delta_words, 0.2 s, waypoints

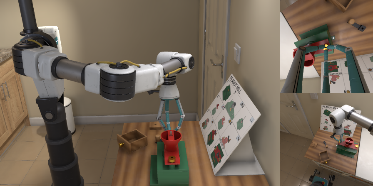R 87 647 1081, -1 99 -17, 79 11 60, 8, tips 0 -12 199, 7 4 198, -10 5 199. Camera 779, -2 40 92, 100 6 0

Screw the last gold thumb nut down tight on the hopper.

R left 1 down 7 near 2 cw 20 tipright 3 open 2t500500500i503502502m500501500
